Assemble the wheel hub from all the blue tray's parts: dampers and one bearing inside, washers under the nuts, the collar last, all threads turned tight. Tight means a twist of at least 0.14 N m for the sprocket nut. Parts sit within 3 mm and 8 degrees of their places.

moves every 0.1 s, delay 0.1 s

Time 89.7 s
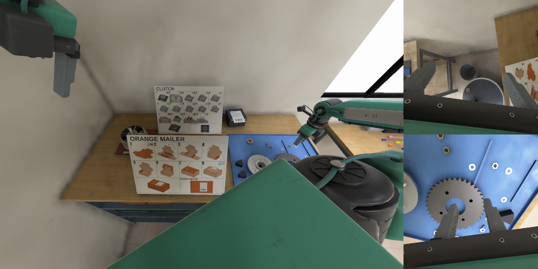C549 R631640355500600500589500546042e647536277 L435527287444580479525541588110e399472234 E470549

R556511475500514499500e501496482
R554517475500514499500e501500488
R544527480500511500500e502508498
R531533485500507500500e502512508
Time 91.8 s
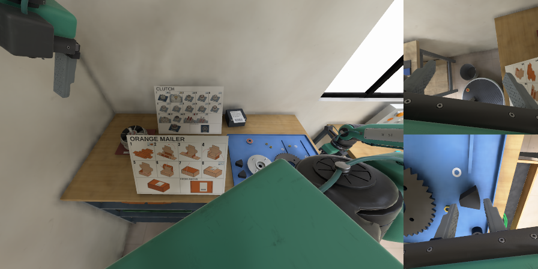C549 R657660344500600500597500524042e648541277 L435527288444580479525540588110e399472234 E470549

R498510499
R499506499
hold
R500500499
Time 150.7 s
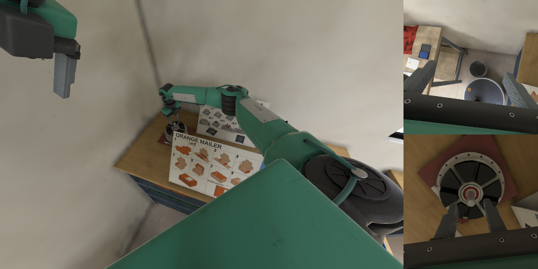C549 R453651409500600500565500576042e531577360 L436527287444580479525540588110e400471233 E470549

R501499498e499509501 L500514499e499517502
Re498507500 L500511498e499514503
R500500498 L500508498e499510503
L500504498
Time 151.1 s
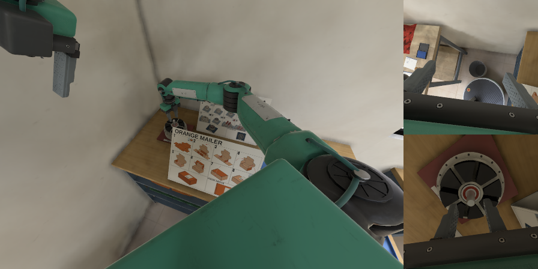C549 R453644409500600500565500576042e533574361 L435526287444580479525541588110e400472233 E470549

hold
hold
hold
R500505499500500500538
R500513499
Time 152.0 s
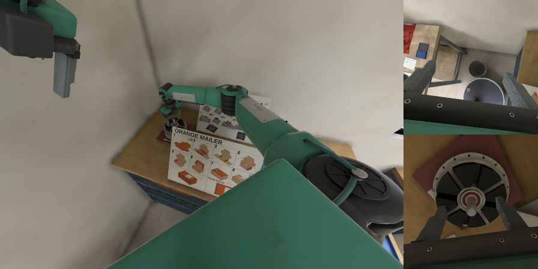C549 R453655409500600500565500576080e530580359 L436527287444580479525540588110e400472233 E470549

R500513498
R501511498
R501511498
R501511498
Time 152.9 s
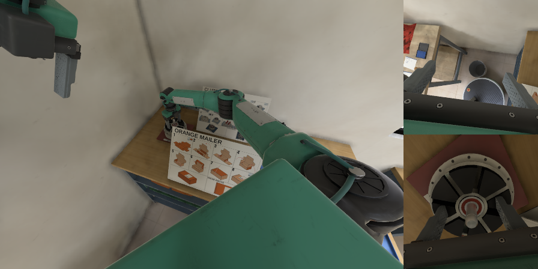C549 R452658410500600500565501576079e528581360 L435527287444580479525540588110e400472234 E470549

R502493498
R502489498500504500500
R501489498500522501500
R500494497501541501500
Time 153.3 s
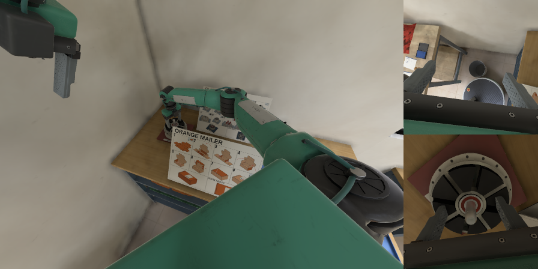C549 R453655409500600500575501567080e531579359 L436527287444580479525541588110e400472233 E470549

R500498498501551500500
R500500499500549500500
R500502499500531500500
R500505499500512500500
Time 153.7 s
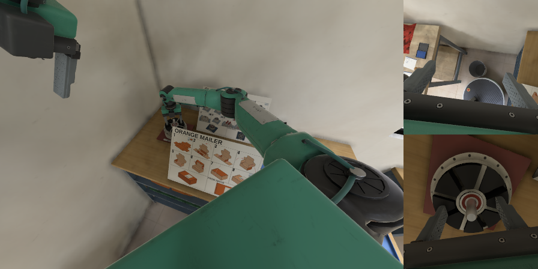C549 R453655409500600500599500512080e531580360 L436527287444580479525540588110e400472233 E470549

R501508498
R501510498
R501510498
R501511498
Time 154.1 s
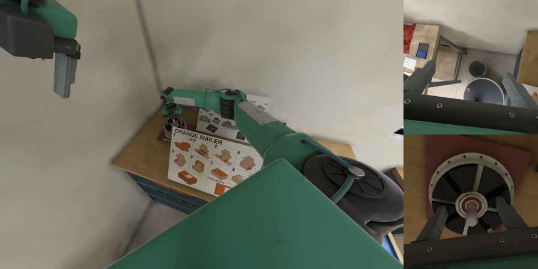C549 R453658409499600500600501507079e530582359 L436527287444580479525540588110e400472234 E470549

R501511498
hold
hold
R501505498
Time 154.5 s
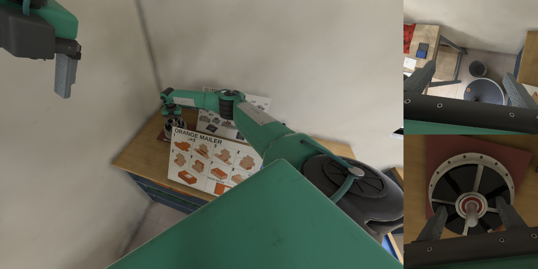C549 R453658410499600500600501507079e529582360 L435527287444580479525540588110e400472234 E470549

R501499498
R501493498
R501488498500503500500
R501489497500521500500
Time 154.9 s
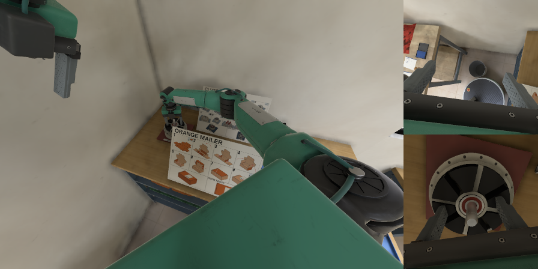C549 R453656409500600500600500507080e531581359 L436527287444580479525541588110e400472233 E470549

R501495497500541500500
R500498498500550500500
R500500499500549500500
R500503499501532500500
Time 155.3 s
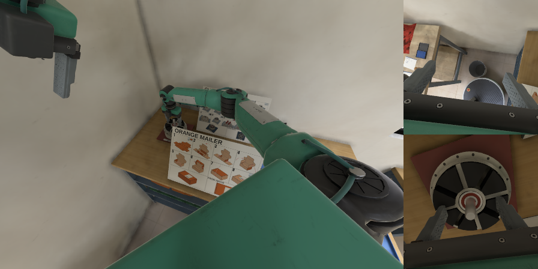C549 R453655409499600499582500443080e531581359 L436527287444580479525540588110e400472233 E470549

R501506499
R501508498
R500509498
R500510498
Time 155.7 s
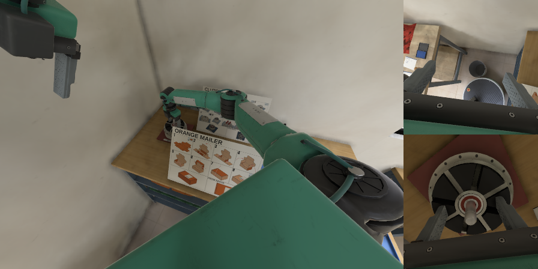C549 R453657409499600501576501435080e531582359 L436527287444580479525540588110e400472233 E470549

R500512498
hold
hold
R501511498
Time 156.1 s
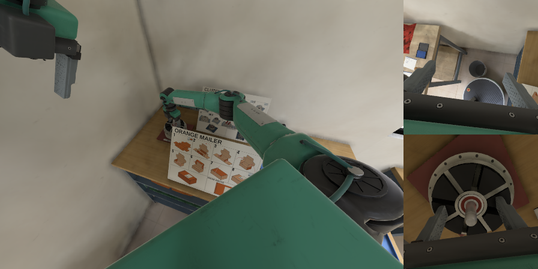C549 R453658410500600500576500435080e529582359 L435527287444580479525540588110e400472234 E470549

hold
R501510498
R501505498
R501499498
R501493498
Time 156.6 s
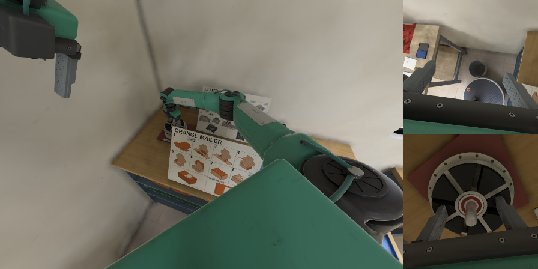C549 R453658409500600500576500435079e529582359 L435527287444580479525540588110e400472234 E470549

R500488497500503500500
R500489497500522500500
R500494498500541500500
R501499498500551500500
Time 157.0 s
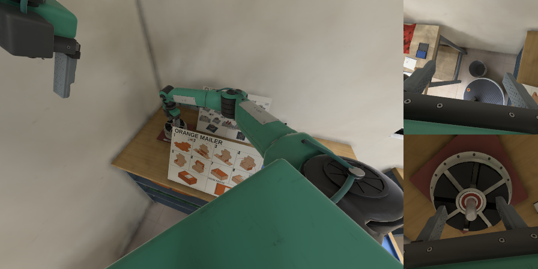C549 R453655408500600500560500420080e531581359 L436527287444580479525540588110e400472233 E470549

R500500499500549501500
R500503499500532500500
R501505499500512500500
R501508498
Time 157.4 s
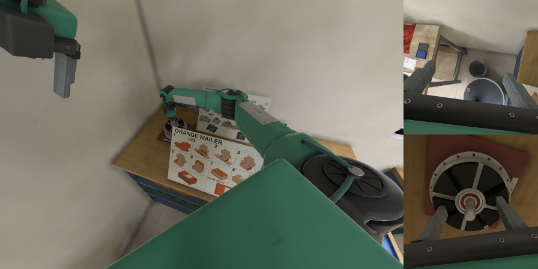C549 R453655409500600500509500400080e531582359 L436527287444580479525540588110e400472233 E470549

R501509499
R500510498
R500513498
hold
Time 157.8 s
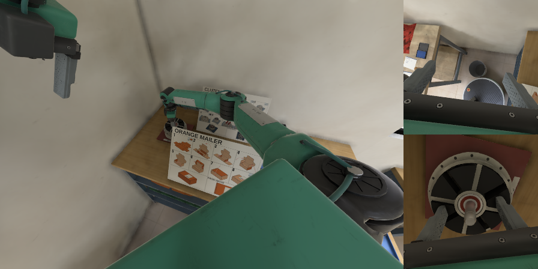C549 R453658409499600500507500400080e530583359 L436527287444580479525540588110e400472234 E470549

hold
hold
hold
R501503498500500500497
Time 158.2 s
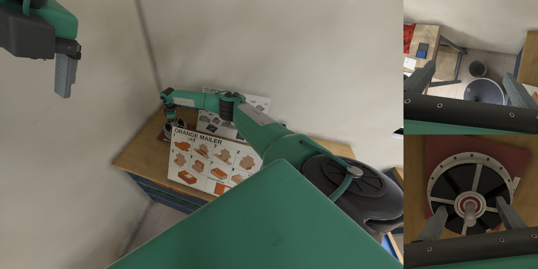C549 R453658409499600500507500400079e529583359 L435527287444580479525540588110e400472234 E470549

R501492498
R505472497
R512455493501499500500
R532462484501497500500
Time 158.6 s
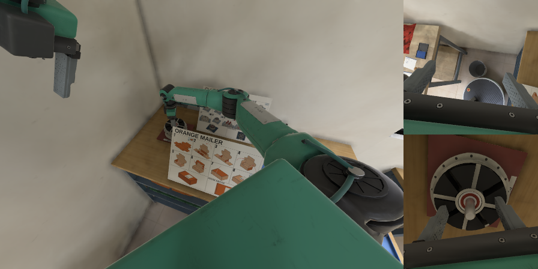C549 R456648407500600500508500400076e537578360 L436527287444580479525541588110e401472232 E470549

R551482475500495500500
R561495472499493500500
R562499472499491500500
R561500472499491500500
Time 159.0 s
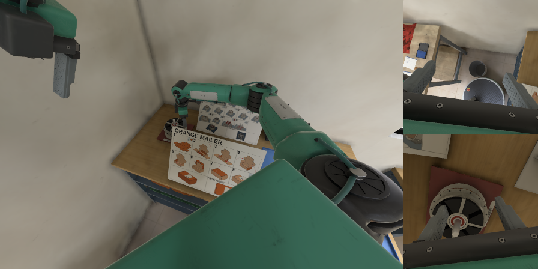C549 R475643399499600501516501401076e557576362 L436527287444580479525540588110e400472233 E470549

R561500471499490500500e563494487
R562500470499490499500e559491484
R562500470499490499500
R562500471499490500500
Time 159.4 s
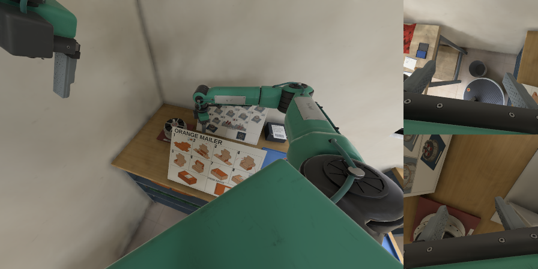C549 R501643387500600501529501404076e586573357 L435527287444580479525541588110e400472233 E470549

R562500471499490500500
R562500471499490500500
R561500471499490499500
R560499471499490499500
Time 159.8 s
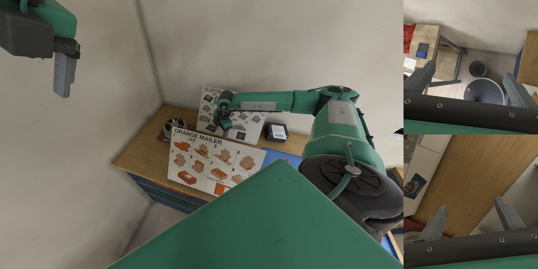C549 R531643374499600500545501411076e616568340 L435527287444580479525541588110e399472233 E470549

R560499469500490500500
R559499468500491500500
R559500467499491499500
R557500465499491500500
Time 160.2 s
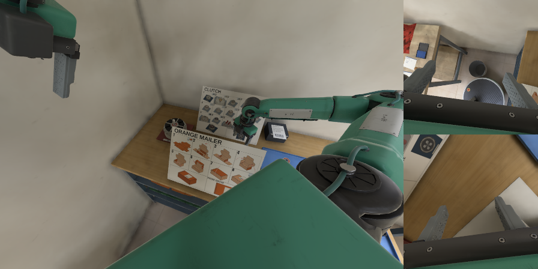C549 R553643363499600500556501417076e631562324 L435527287444580479525541588110e399472233 E470549

R556499463500490500500e532476442
R554498460500490500500
R551499457500491500500
R549499453500491499500
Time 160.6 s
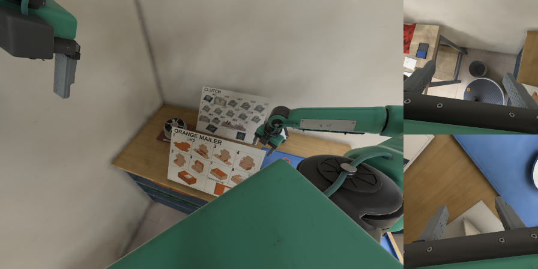C549 R577644348499600500567501426076e644551299 L435527287444580479525541588110e399472234 E470549

R547499451500490499500
R543499449500490500500e503470438
R540500448500491500500e498471440
R537508448500491500500e494474450
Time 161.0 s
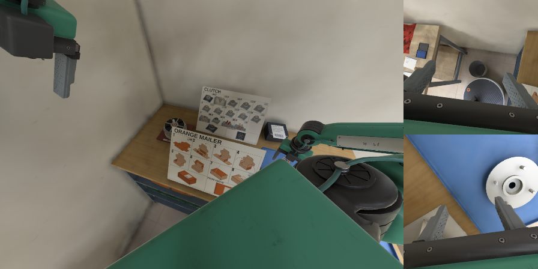C549 R597644327499600501577501436076e648537272 L435527287444580479525541588110e399472234 E470549

R535519450499492500500e494480465
R526533463499494500500e499498489
R517542476
R508537489500499499500
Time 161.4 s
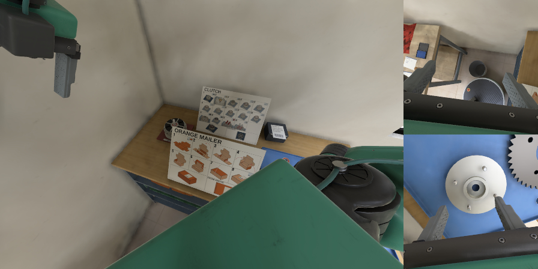C549 R610655310499600500583501444076e647530258 L435527288444580479525540588110e399472235 E470549

R502524496500499499500
R499510498
R499502498
hold
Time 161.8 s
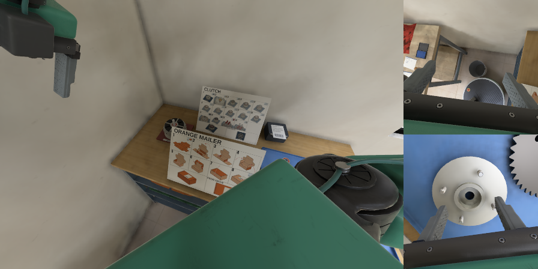C549 R611664307500600500584500445076e648536262 L435527287444580479525541588110e399472234 E470549

hold
hold
hold
hold
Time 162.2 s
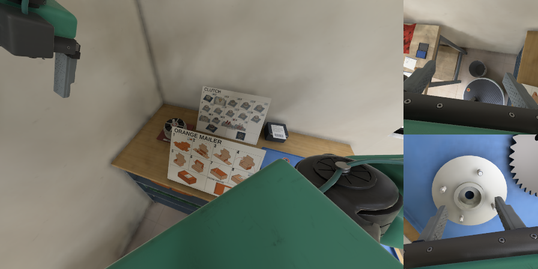C549 R611664308500600500584500445076e648536263 L435527288444580479525540588110e399472234 E470549

R499499500
hold
hold
hold
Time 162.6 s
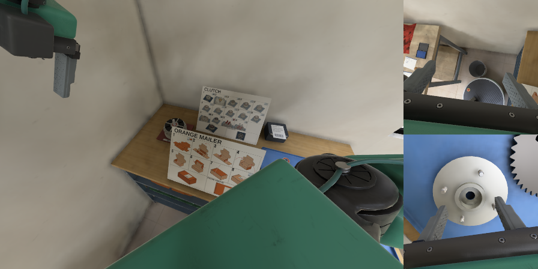C549 R611664308500600500584500445076e648536263 L435527288444580479525540588110e399472234 E470549

R501503500500501500490
R501507502
R501512501
R501514499
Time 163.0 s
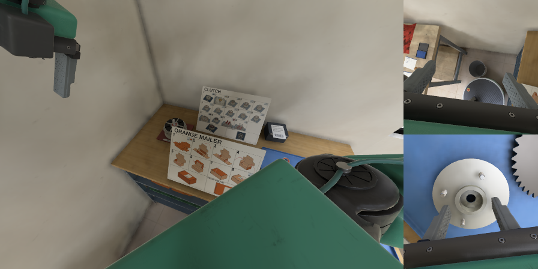C549 R612666309500600500583500445066e649537264 L435527288444580479525540588110e399472234 E470549

R500512499
R499508499
hold
hold
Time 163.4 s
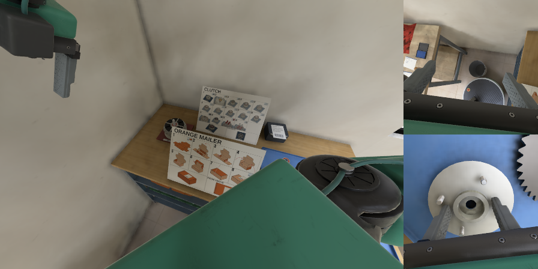C549 R612671309500600500583500444066e649541268 L435527288444580479525541588110e399472234 E470549

hold
hold
hold
R500499498
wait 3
R499499499500500500479
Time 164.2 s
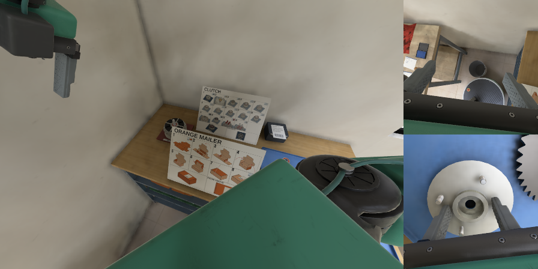C549 R612671309500600500583500444066e649541268 L435527288444580479525540588110e399472234 E470549

hold
hold
hold
R500496498
R500490498
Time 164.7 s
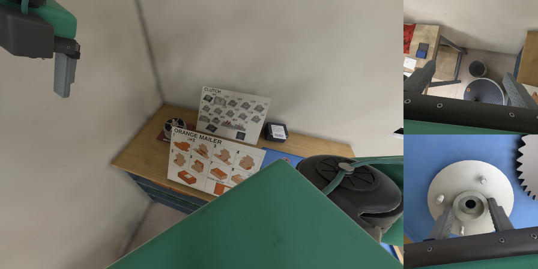C549 R612671309500600499583500444055e649541268 L435527288444580479525541588110e399472234 E470549

R499477499
R498462500
R496448504501500500500e491471473
R493441511e490471472
